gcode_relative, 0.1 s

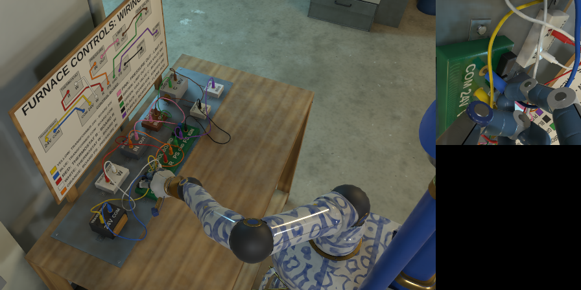R 669 44 905, 76 -24 -60, 57 -17 80, 12, tips 0 28 102, 6 1 142, -7 1 142. Base. Camera 138 685 2071, 26 -58 -77, -91 -41 1

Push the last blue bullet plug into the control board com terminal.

G91 G1 X-1.4 Y0.3 Z-2.4 A0.0 B0.0 C0.0 S14.5
